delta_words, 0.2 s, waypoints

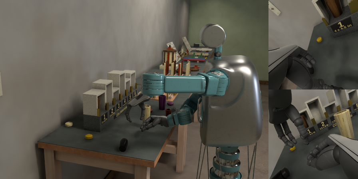R 54 561 1382, -79 39 -48, -53 -2 85, 0, tips 15 42 124, 21 53 125, 4 50 125. L 13 507 1387, 0 100 0, 94 0 34, 47, tips 15 -16 124, 21 -79 125, 4 -78 125. Base. Camera 612, 0 25 97, 100 -1 0

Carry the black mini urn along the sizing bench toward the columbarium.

R right 1 near 1 tipaway 0t500503499i500498499m500499499 L right 0 tipaway 0 open 1t500500500i500500500m500500500 B500500500
